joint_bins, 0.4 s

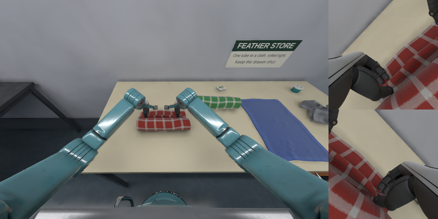R joints 47 9 -44 81 15 -84 41, 561 -78 846, -14 0 -99, 99 0 -14, 16, tips 16 31 124, 21 62 125, 4 61 125. L joints 45 13 -41 85 15 -84 39, 559 110 847, -14 -1 -99, -99 -1 14, 17, tips 15 -30 125, 21 -63 126, 4 -62 125. Torso joints 320. Base. Head 0 49. Camera 142 0 1372, 66 0 -75, 0 -100 0

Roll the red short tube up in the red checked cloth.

131 126 129 122 129 131 126 79 128 125 128 128 132 128 128 132 128 131 126 128 122 129 131 126 77 128 131 128 128 124 128 128 125 128 128 128 128 128 128 128
